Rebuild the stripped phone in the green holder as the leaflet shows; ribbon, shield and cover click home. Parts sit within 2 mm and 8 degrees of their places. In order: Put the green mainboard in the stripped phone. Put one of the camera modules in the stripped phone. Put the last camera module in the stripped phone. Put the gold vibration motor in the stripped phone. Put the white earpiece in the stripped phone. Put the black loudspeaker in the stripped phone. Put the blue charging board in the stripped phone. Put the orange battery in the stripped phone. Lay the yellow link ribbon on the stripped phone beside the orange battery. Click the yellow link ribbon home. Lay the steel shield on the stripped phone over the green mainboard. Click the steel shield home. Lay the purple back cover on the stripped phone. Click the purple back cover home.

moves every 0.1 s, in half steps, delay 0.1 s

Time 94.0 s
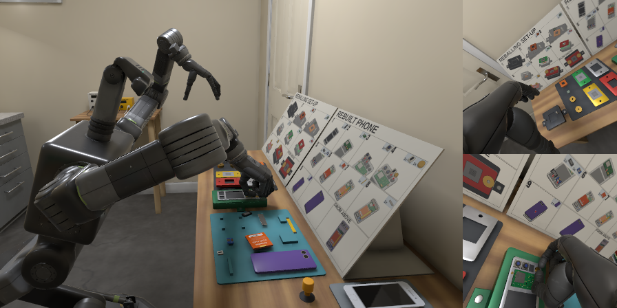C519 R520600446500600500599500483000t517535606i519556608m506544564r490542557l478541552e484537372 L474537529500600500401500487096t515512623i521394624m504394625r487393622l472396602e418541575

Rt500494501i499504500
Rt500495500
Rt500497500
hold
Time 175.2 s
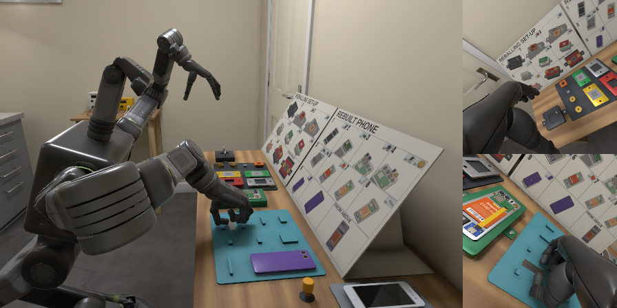C519 R502603415503600500599497516007t518531606i518563608m507543574r490540566l478539559e462545333 L474537529500600500401500487096t515512623i521394624m504394625r487393622l472396602e418541575

R499506498
R497504499
R497504499
R498504501
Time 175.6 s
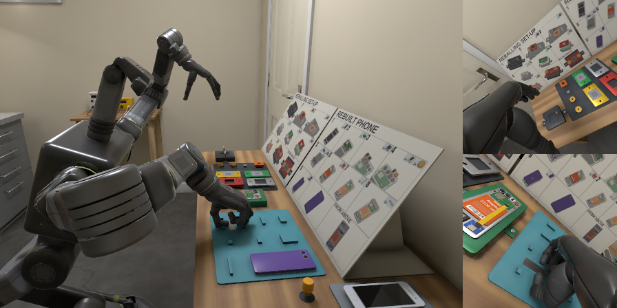C519 R502605415503600501599497516007t518531606i518563608m507543574r490540566l478539559e462546333 L474537529500600500401500487096t515512623i521394624m504394625r487393622l472396602e418541575

hold
R499504498t500499501
R499504498
R499498498
hold
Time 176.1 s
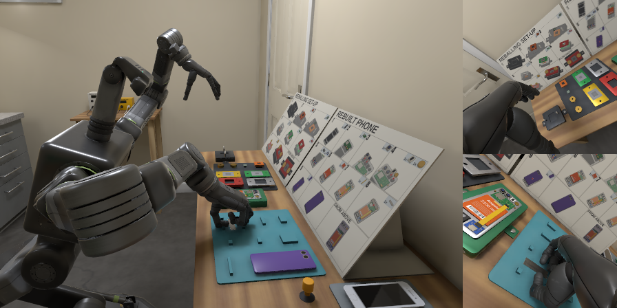C519 R502605415503600501599496516007t518531606i518563607m507543574r490540566l478539559e463546333 L474537529500600500401500487096t515512623i521394624m504394625r487393622l472396602e418541575

Rt500499502
hold
Rt500499501
R497500499
Rt500504500i500495500
hold
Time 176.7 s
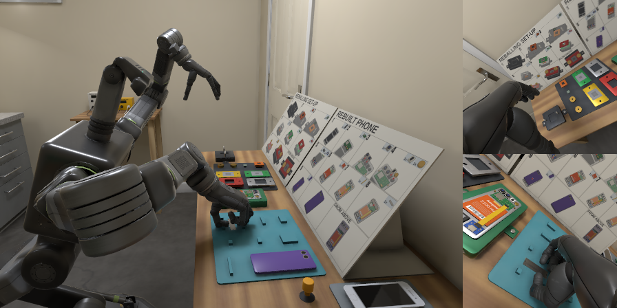C519 R502605415503600501599497516007t518531606i518564608m507543574r490540566l478539559e463546333 L474537529500600500401500487096t515512623i521394624m504394625r487393622l472396602e418541575

Rt500504500
Ri501495500
Rt500498500i500499500
Rt500500499i500497499m500500499r500500499l501500499
R497502499t500503497i500496497m500500497r500500497l501500497
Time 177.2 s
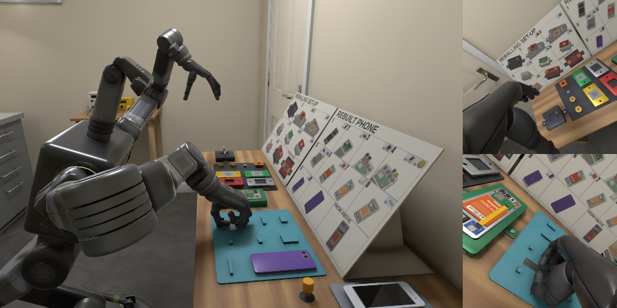C519 R502605415503600501599497516002t518534607i518559608m507543574r490540566l478539559e463546333 L474537529500600500401500487096t515512623i521394624m504394625r487393622l472396602e418541575

R497502499i501497498
Rt500505498i501495498m500500497r500500497
Rm500500497r500500497l501500498
R499502498t500504499m500500497l501501498
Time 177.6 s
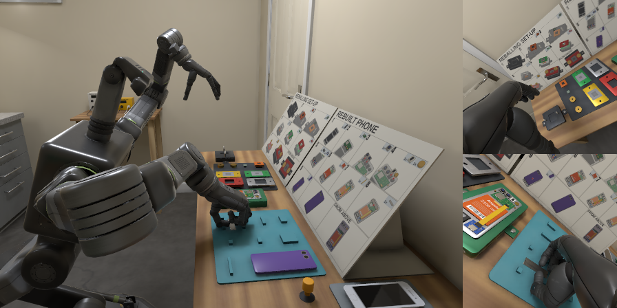C519 R502605415503600501599497516002t518534606i518559607m507543572r490540563l479539557e463546333 L474537529500600500401500487096t515512623i521394624m504394625r487393622l472396602e418541575

Rm500500497r500500497l501501498
Rm500500497r500500497l500500498
hold
Rm500500497r500501497l500500498
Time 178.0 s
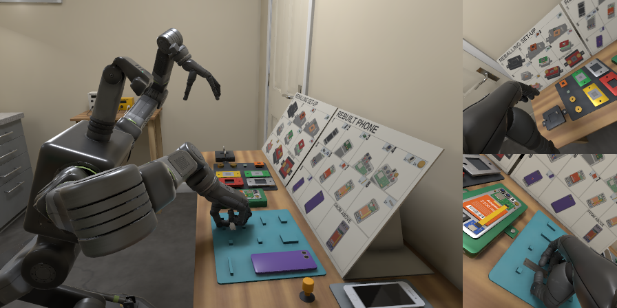C519 R502605415503600501599496516002t518534606i518559608m507543567r490540559l479540554e463546333 L474537529500600500401500487096t515512623i521394624m504394625r487393622l472396602e418541575

hold
Rm500500497
Rm500501498r499501499l500501499
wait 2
R497500499m500501499r500502499l500501499
R497494499
R497482499
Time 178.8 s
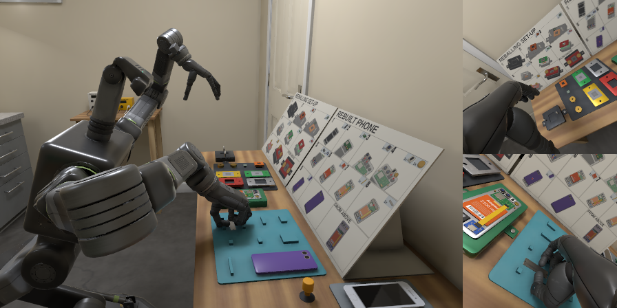C519 R502605415503600501599497516003t518534606i518559608m507545563r490542556l478541551e463546333 L474537529500600500401500487096t515512623i521394624m504394625r487393622l472396602e418541575

R501466502501500502500
R507446517499502503500
R516436537499504503500
R528450567e541448571
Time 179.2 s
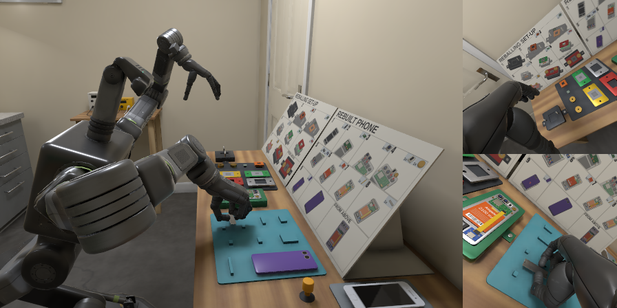C519 R503599416502600501599498516003t518533607i519558608m507545562r490543556l478542551e462543334 L474537529500600500401500487096t515512623i521394624m504394625r487393622l472396602e418541575

R538474591500506500500e556448595
R543490604501508497500
R543498604500510496500
R539504593502508495500
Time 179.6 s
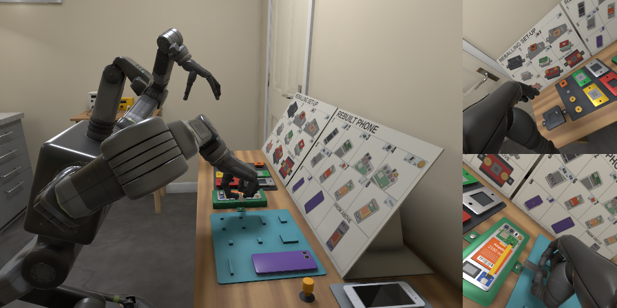C519 R509593433502600500599498512003t517533607i519558608m507545562r490543556l478542551e472533351 L474537529500600500401500487096t515512623i521394624m504394625r487393622l472396602e418541575

R532512579
R520522549503502496500
R510524522501502497500
R502518504
